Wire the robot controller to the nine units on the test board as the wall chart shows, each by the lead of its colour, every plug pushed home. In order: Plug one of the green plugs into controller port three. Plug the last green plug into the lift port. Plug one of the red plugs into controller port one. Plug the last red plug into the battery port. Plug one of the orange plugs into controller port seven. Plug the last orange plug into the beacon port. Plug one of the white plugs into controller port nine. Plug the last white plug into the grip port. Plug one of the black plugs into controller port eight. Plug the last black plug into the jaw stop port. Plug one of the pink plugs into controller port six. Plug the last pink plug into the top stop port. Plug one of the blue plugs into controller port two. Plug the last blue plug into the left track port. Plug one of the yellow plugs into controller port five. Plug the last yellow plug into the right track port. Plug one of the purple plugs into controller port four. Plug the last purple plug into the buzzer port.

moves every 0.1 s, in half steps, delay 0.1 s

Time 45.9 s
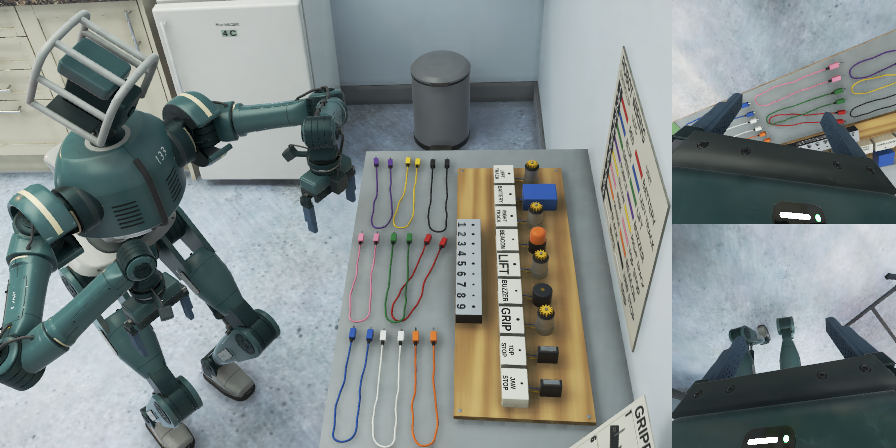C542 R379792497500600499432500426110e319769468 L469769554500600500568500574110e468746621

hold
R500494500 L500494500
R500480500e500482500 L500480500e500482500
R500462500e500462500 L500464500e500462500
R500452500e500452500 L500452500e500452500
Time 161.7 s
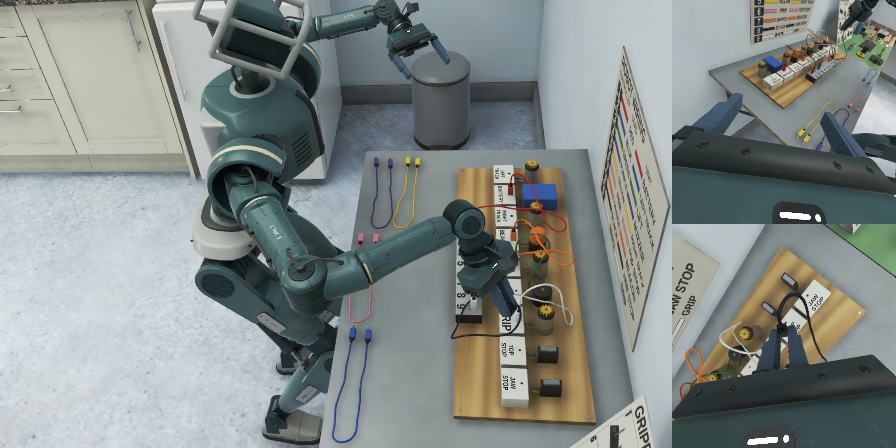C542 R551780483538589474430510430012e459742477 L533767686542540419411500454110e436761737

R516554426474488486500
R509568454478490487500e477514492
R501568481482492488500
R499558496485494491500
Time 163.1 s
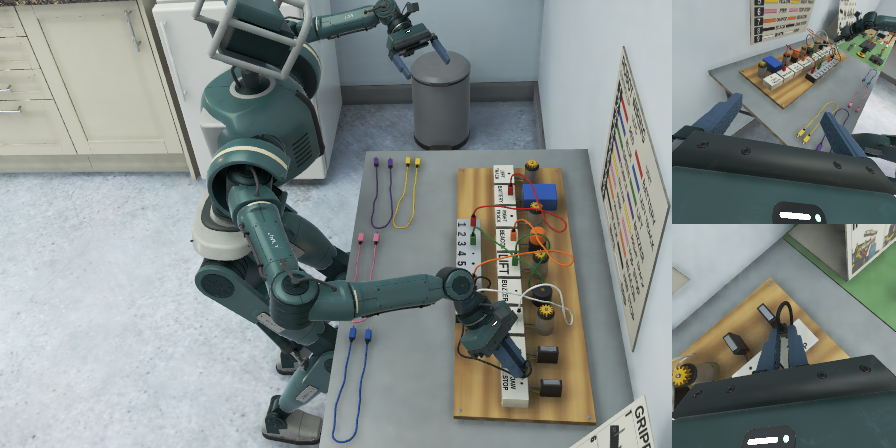C542 R554802466553574458439499421012e453748475 L533767686542540419411500454110e436761737

R500516500
R500520500
R500514500
R501512502
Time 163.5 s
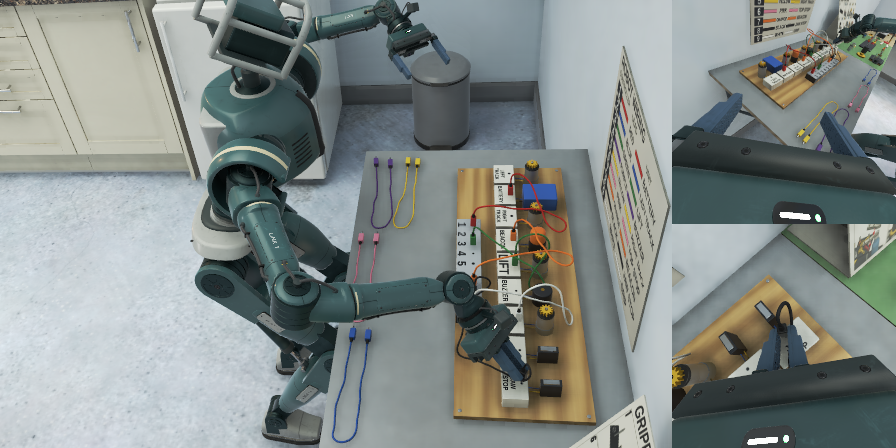C542 R554805466553574458439499421012e454749476 L533767686542540419411500454110e436761737

R501510502
R500510500
hold
hold
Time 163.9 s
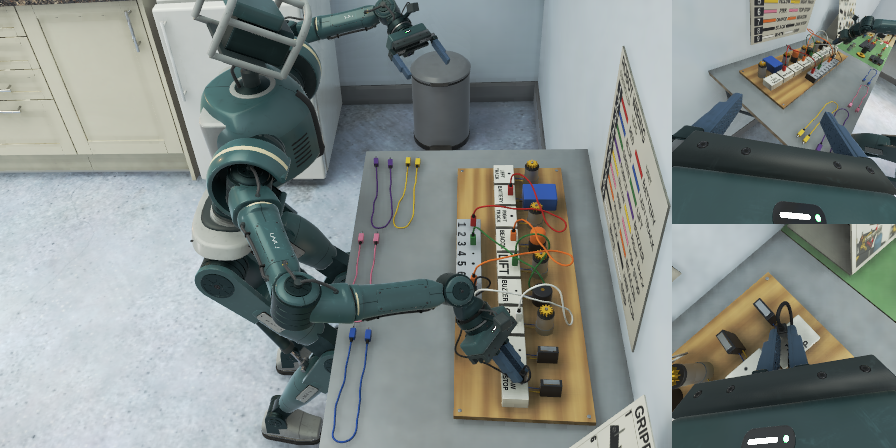C542 R554806466553574458439499421012e454749476 L533767686542540419411500454110e436761737

R502514499
R500524500
R502528499
R502528499
hold
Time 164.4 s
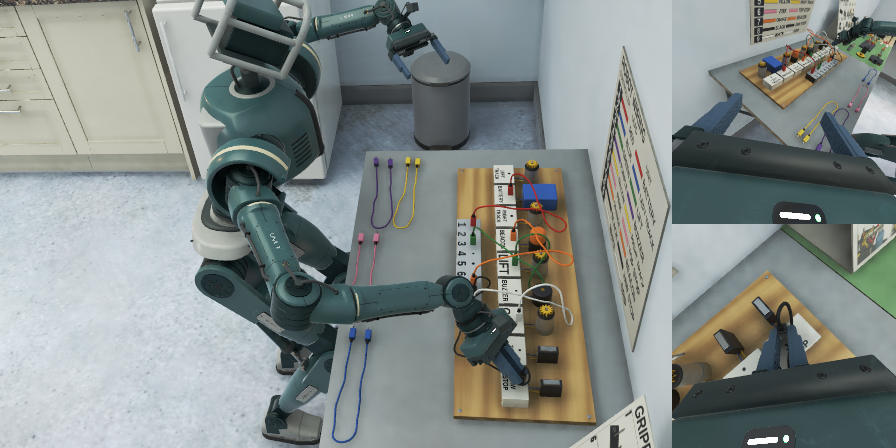C542 R554808466554573458439499421012e454750476 L532767686542540419411500454110e436761737

hold
R501508498
R501498498
R502496499
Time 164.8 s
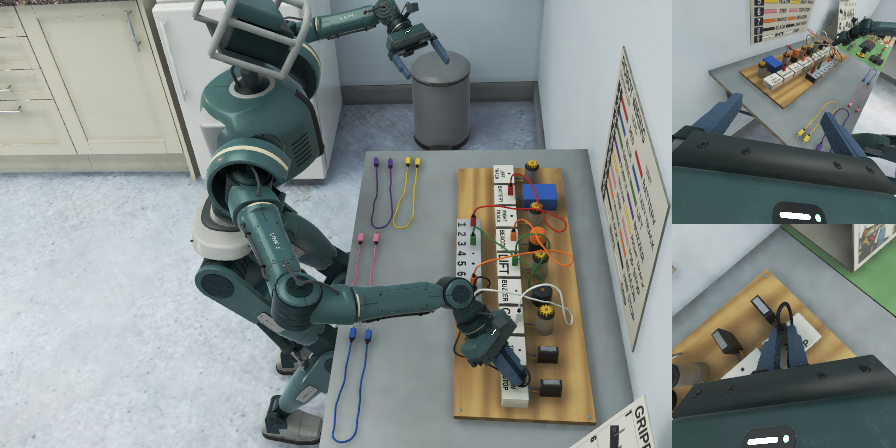C542 R554809466553574458439499421012e454750476 L533767686542540419411500454110e436761737

hold
hold
R502496499499500498514
R500498500499500498511
hold
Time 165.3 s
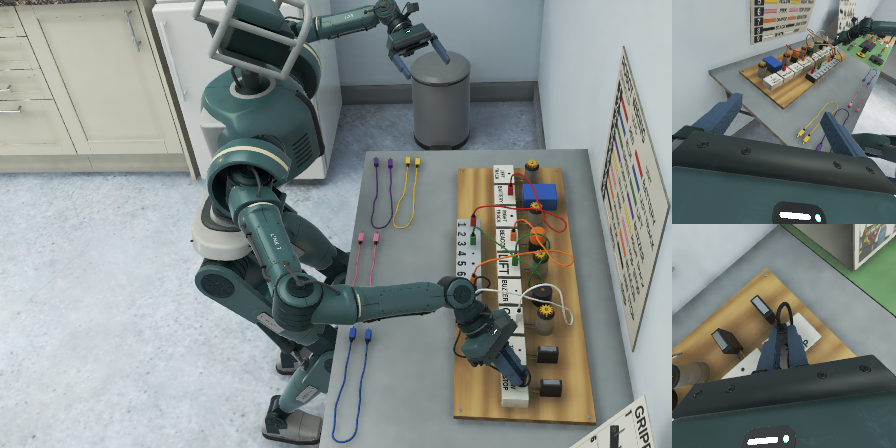C542 R554808466553574458439499421014e454750476 L533767686542540419411500454110e436761737

hold
R500500500
R493488504
R486472510
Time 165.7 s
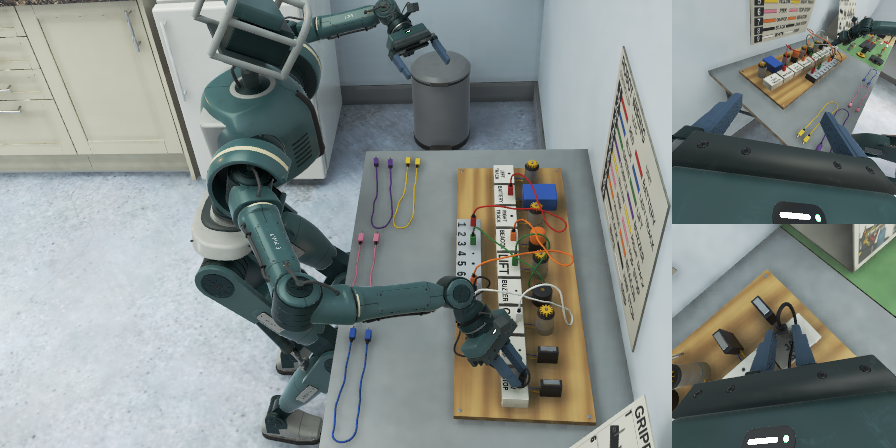C542 R554808466553574458439499421023e454750476 L533767686542540419411500454110e436761737

R477454516502500501500
R472440518507502504504
R463424518518506512500
R456416520527510518500
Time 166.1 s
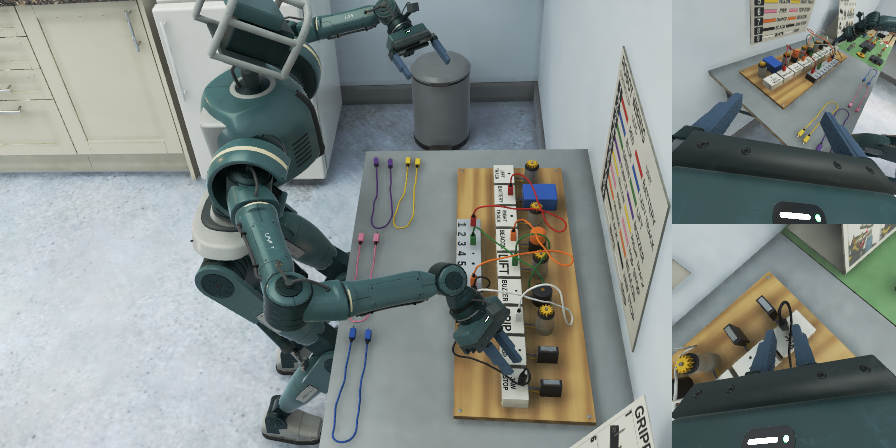C542 R549800469552575460439500421027e450747474 L533767686542540419411500454110e436761737

R444426540534512520500
R436450562537512521500
R433476584537512523500
R436494593535514524500
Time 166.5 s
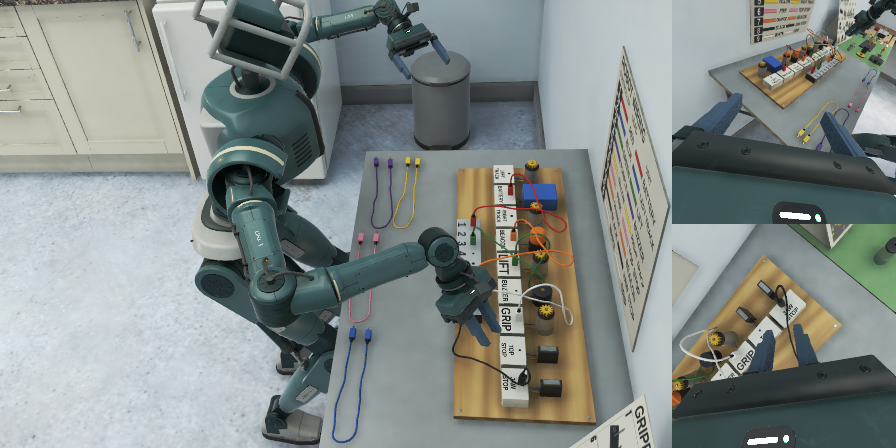C542 R539785477539588474432509427027e446742473 L533767686542540419411500454110e436761737

R439504599535514524500
R442510602537514523500e506494498
R447514605537514523500
R451516604537514523500
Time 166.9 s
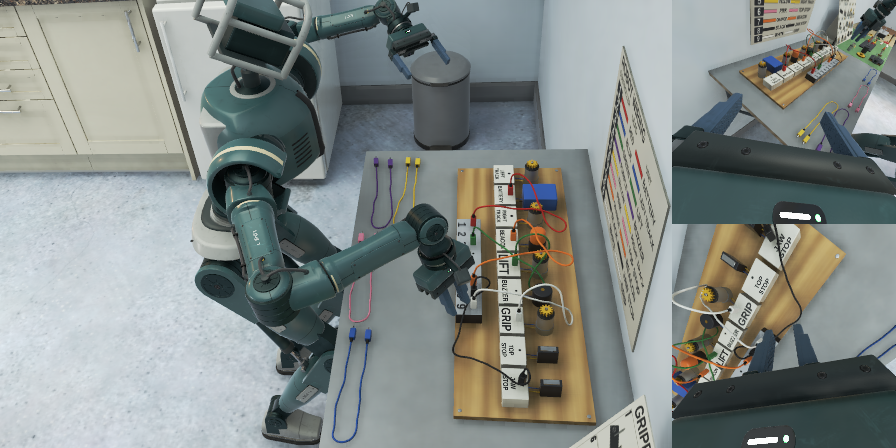C542 R525785500522598497423516439027e446741473 L533767686542540419411500454110e436761737

R451520606537514523500
R451520604537514523500
R449518606537512523500
R451516606537512521500
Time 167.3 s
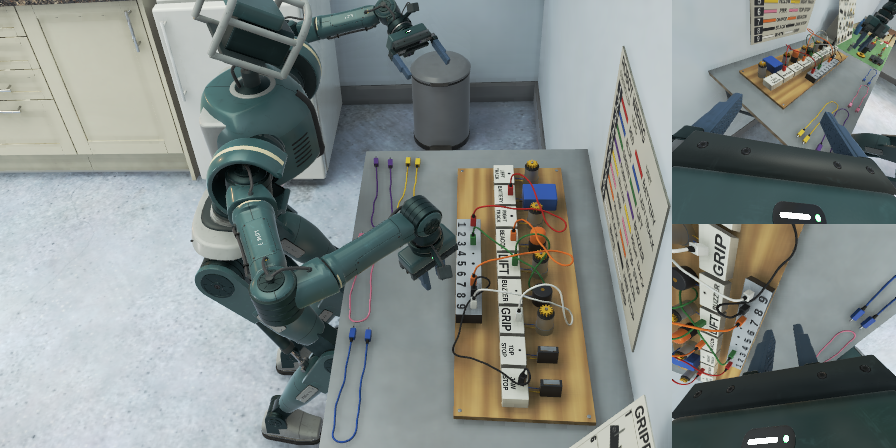C542 R516789518509598518416517449027e447742473 L533767686542540419411500454110e436761737

R451516606537514521500
R453518603537514521500e504506501
R452518602537514521500e505510503
R453516603537514521500
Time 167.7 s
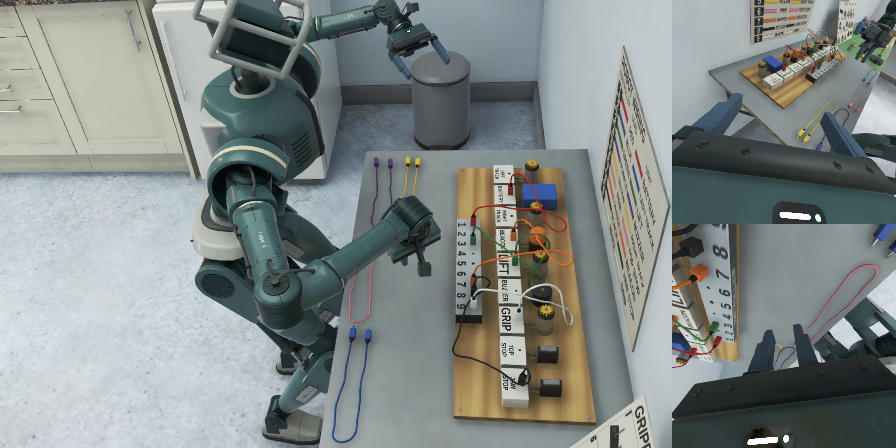C542 R506792540498591542409515462027e448745474 L533767686542540419411500454110e436761737

R453516603537514523500
R452520602537514521500
R455530595537512521500
R458542583534512520500
